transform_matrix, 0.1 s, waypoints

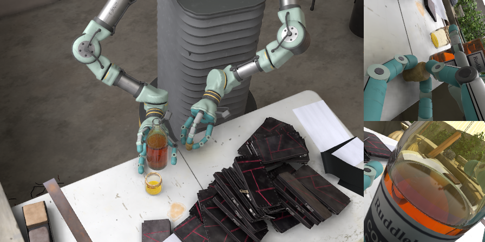R 583 -377 75, 95 -32 0, -32 -95 0, 116, tips 0 -66 146, 57 33 147, -57 33 147. L 521 -231 36, 71 -66 -26, 19 -17 97, 18, tips 0 10 147, 18 -9 149, -18 -8 149. Camera 1498 -612 1491, -58 21 -79, 30 95 3
right matrix: 0.004 -0.324 0.946 0.583 0.001 -0.946 -0.324 -0.377 1.000 0.002 -0.003 0.075; gripper: 0.116; thumb: 0.000 -0.066 0.146; index: 0.057 0.033 0.147; middle: -0.057 0.033 0.147
left matrix: 0.682 0.189 0.707 0.521 0.731 -0.174 -0.659 -0.231 -0.001 0.966 -0.257 0.036; gripper: 0.018; thumb: 0.000 0.010 0.147; index: 0.018 -0.009 0.149; middle: -0.018 -0.008 0.149

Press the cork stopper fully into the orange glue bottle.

right matrix: -0.005 -0.326 0.945 0.582 -0.006 -0.945 -0.326 -0.377 1.000 -0.007 0.003 0.075; gripper: 0.111; thumb: 0.000 -0.060 0.146; index: 0.053 0.031 0.147; middle: -0.053 0.031 0.147
left matrix: 0.682 0.192 0.706 0.521 0.732 -0.180 -0.658 -0.232 0.001 0.965 -0.264 0.037; gripper: 0.003; thumb: 0.000 0.007 0.145; index: 0.009 -0.007 0.147; middle: -0.010 -0.006 0.147
